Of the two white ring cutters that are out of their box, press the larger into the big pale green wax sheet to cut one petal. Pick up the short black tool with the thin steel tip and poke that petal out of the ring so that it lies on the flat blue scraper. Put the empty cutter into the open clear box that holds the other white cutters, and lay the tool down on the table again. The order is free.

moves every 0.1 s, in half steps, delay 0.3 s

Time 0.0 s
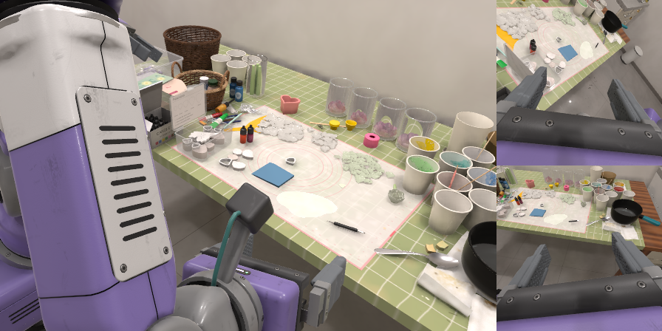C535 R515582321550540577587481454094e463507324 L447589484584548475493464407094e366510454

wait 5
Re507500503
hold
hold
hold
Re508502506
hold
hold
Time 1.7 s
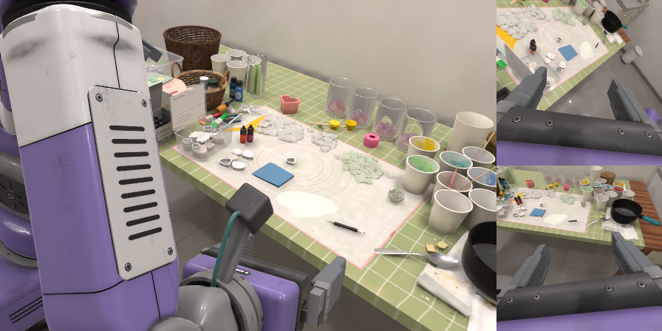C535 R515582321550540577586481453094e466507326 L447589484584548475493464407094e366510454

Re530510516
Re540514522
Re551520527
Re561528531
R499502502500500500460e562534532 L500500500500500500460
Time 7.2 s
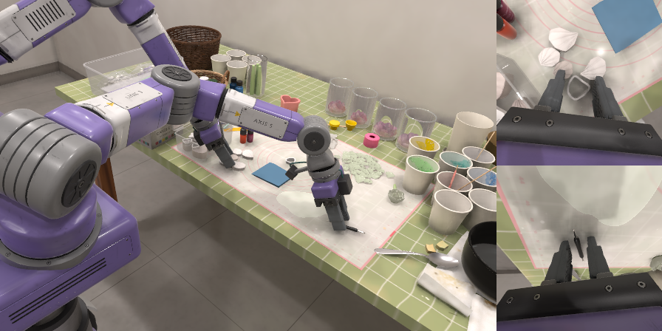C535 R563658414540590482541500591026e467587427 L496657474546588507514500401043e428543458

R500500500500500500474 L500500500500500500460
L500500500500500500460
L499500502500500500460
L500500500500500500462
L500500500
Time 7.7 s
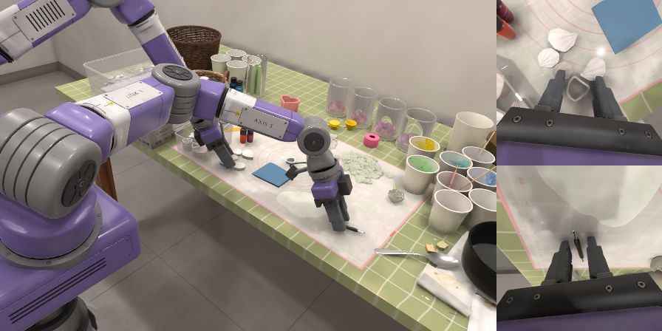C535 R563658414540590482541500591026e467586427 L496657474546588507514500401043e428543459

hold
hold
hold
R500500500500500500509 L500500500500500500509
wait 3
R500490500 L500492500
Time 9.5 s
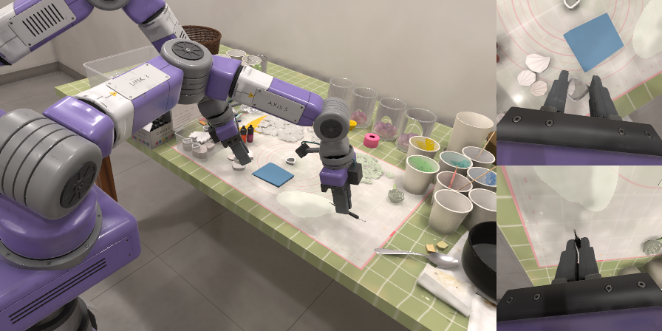C535 R562648416527596499551487585008e473574425 L508649464546588506513500401034e436539443

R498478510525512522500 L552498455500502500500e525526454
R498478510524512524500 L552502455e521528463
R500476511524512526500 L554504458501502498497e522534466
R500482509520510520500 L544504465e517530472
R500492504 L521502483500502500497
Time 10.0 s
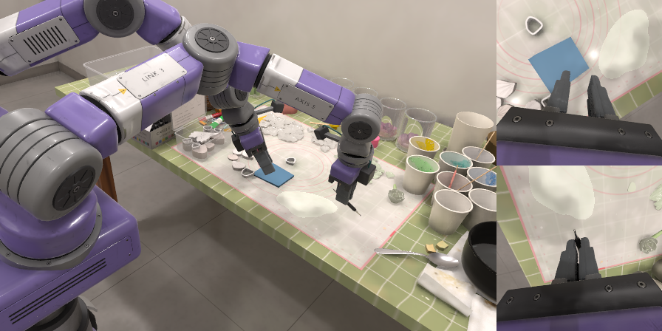C535 R562642419507597522564479574008e485564416 L523647452546588505511500401029e445544426

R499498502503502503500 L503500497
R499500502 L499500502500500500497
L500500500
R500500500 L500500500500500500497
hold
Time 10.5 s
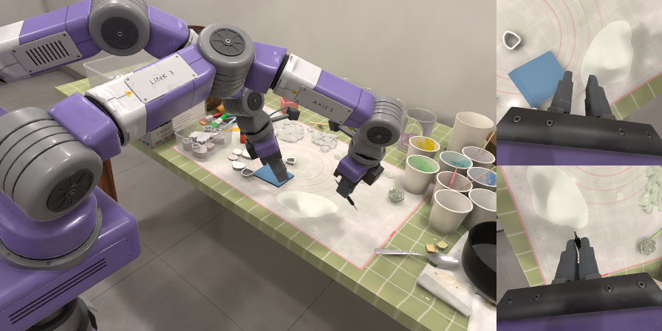C535 R562639421497595532571480567008e492562410 L530648446547588505510500400020e448550420

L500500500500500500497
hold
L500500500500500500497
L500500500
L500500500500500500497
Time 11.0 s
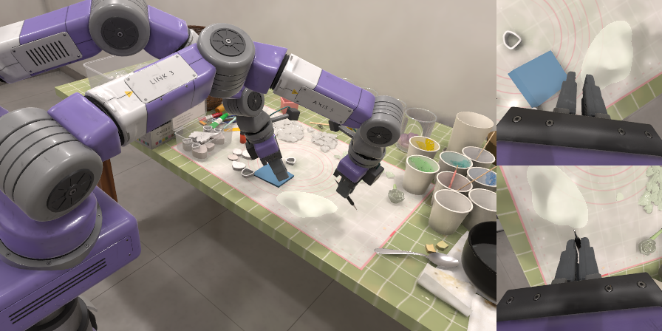C535 R562639421497595532571480567008e492562410 L530648446546588505510500400014e448550420

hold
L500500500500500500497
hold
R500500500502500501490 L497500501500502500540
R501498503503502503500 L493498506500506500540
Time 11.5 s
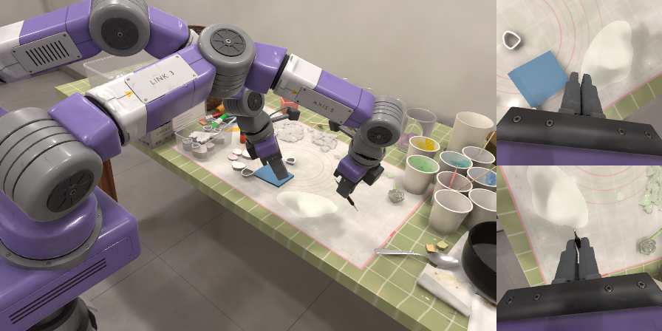C535 R562639421497595532571480567008e492562410 L530648446546588505510500400000e448550420

R502494505508504508500 L486494511499514502540
R502490510511508514500 L474492519500524504540
R501486512516510518500 L465490524500532504540
R503484512519510521500 L461488529499534502500
R502484514518512523500 L458490530499536502500
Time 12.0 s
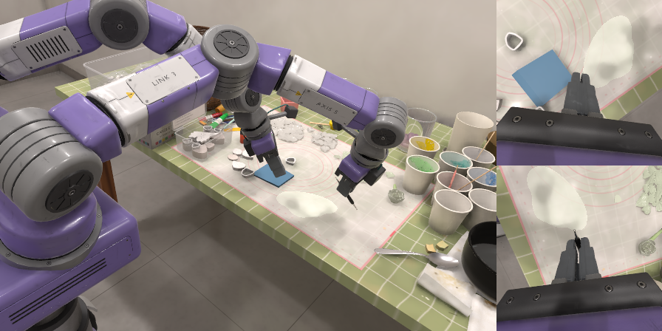C535 R562638421493593536574480565008e494562408 L527647448546589501502500400009e447548423

R503484512517510521500 L458494530500538500500
R504486511516508518500 L458494530500536500500
R501490507511506516500 L458494530498536499500
R500494504507504510500 L459498528498536499500
L458500530498536499500
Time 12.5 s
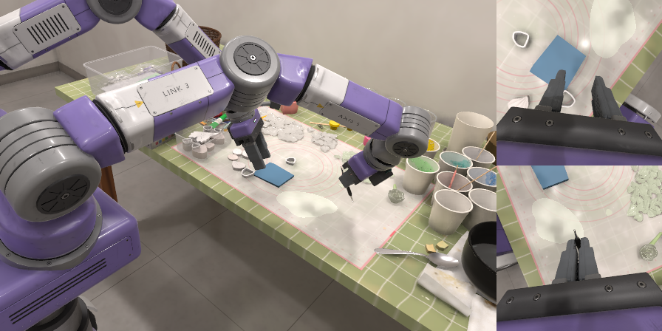C535 R563634425480583552583486554008e502563399 L516645456542590486468500405042e440543440

L465500526497532497500
L474500519497522497500
L484500512498514499500
hold
hold
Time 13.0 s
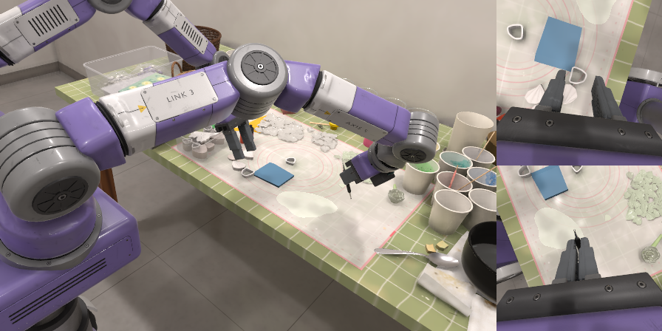C535 R563632426477580556585489551008e505565395 L506644463537588472440500420042e432544454

L501500498500500500500
L500500500
L501502498
L504510495
L509522491
L516536488500502500500
L520544485
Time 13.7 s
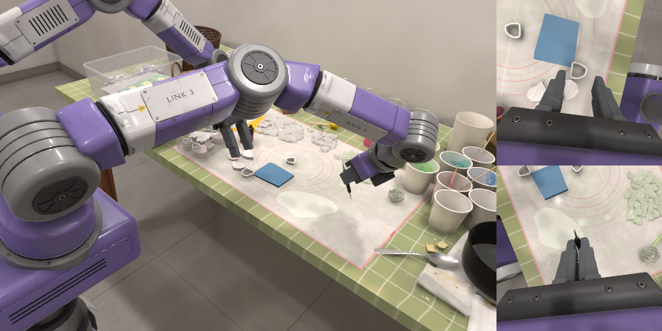C535 R563633426477580556585489552008e505565395 L504644464536588470437500423042e431545456

L517542486500502500500
L514534489
R500498500 L510522493
L504512495
L503506497
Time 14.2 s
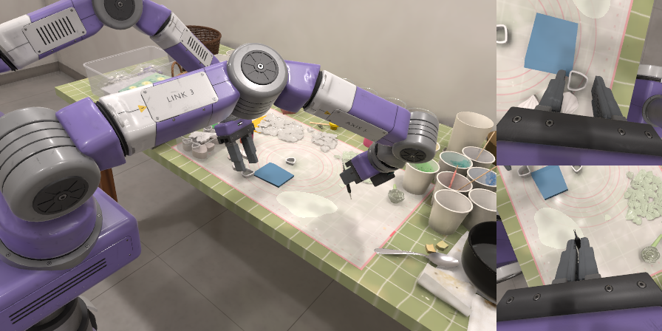C535 R563633426477580556585489552008e504565395 L508654461536588469435500424042e436553455

hold
hold
L500500500500500500460
L499500502500500500460
L499500502500500500460
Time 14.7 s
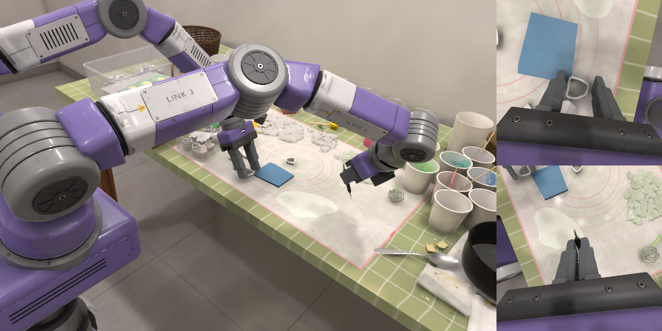C535 R563632426477580556585489552008e505565395 L510657460536588469435500424042e437556455

L500500500
L500500500500500500462
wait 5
L501492498500500500507
L502484496
L514474489500494500500
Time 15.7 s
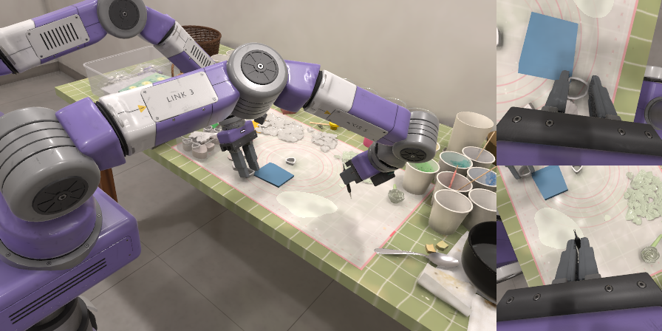C535 R563632426477580556585489552008e504565395 L510657460536588469435500424032e437556455

L529470478502488501500
L549472463502480501500
L566480448502472501500
L575490444502468501500
L579496441500468500500
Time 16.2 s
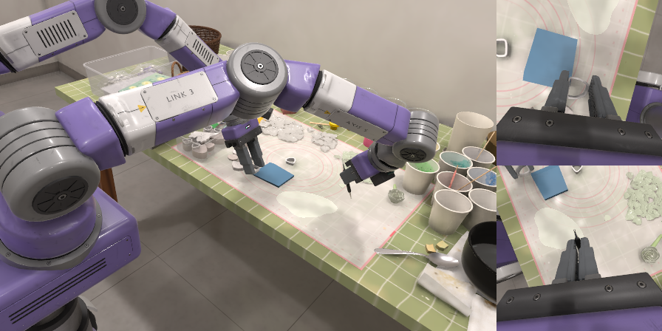C535 R563632426477580556585489552008e505565395 L514651456537589472441500420033e438553451

L575502444498468499500
L567506447501470498500
L551506459501478498500
L533506475499486497500
L516504489
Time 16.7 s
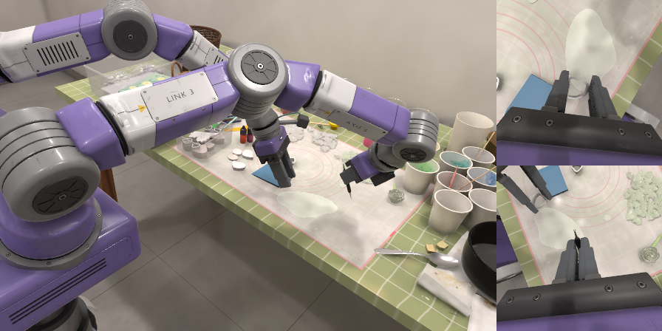C535 R563632426477580556585489552008e504565395 L535650441543589484467499406033e448557432

hold
hold
hold
hold
hold
hold
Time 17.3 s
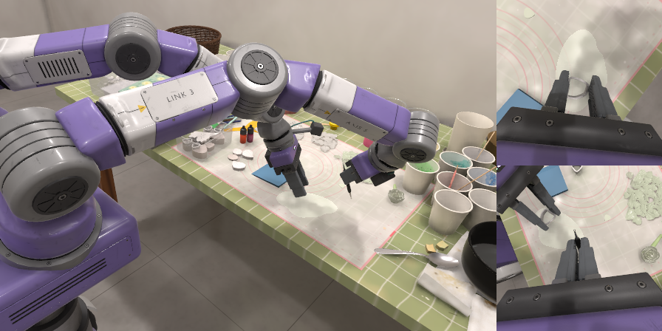C535 R563632426477580556585489552008e505565395 L541651436546588488475500403033e451563424

L499500502
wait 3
L500506500500500500490
L500514500
L500524500
L500528500
L500528500
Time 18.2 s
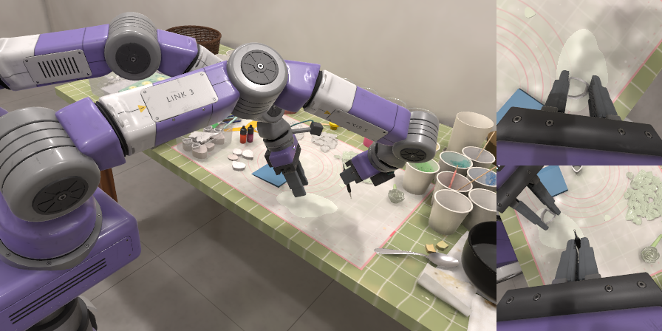C535 R563632426477580556585489552008e505565395 L541651436546588488475500403033e451563425

L500522500
L500518500
L500522500
R502502501 L498520499
L498520499
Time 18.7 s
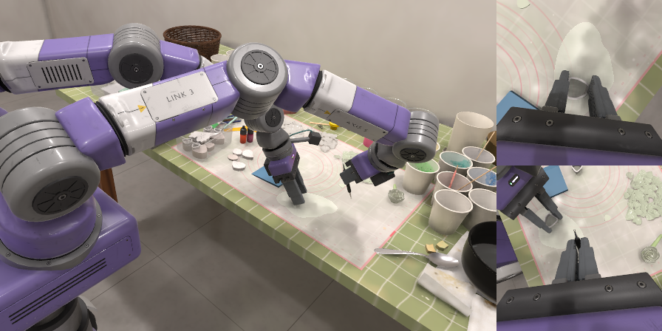C535 R563632426477580556585489552008e505565395 L541657436546588488475500403032e452568426

hold
hold
hold
R502502501500500500507 L498510499501500503507
R501500503 L497500501
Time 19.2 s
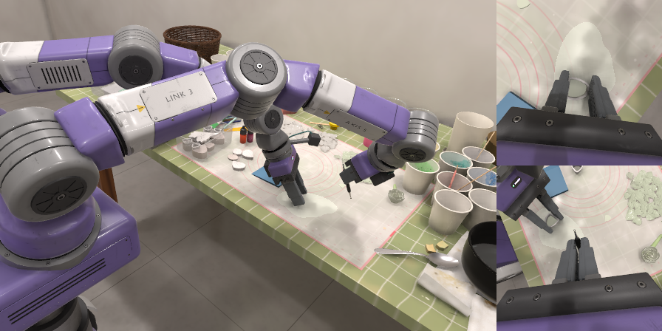C535 R563632426477580556585489552008e505565395 L541658436547588488475500403032e452569426

R496494509502502505500 L495484507500500500500
R488488517505502509500 L491466516497502497500
R476478531508504517500e498502505 L483460534495506491500
R466470548514506524500 L473466551495508487500
R459470558516506529500 L466476566494510484500
R455472561515506531500 L465488570494512484500
